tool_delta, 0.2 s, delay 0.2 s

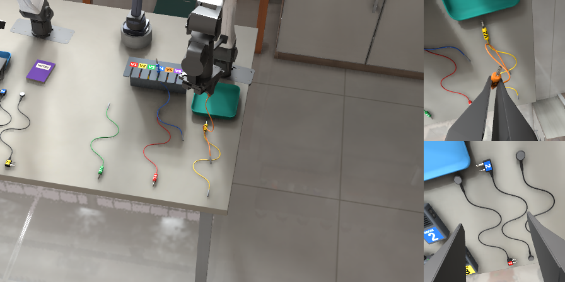R -545 1426 1414, 2 100 0, 98 -2 -22, 75. L 73 1387 1343, 3 99 -14, 83 -10 -55, 8. Camera 1553, 4 77 64, 100 -6 0

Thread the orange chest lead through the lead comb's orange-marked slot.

R500500500 L495465503523499454492
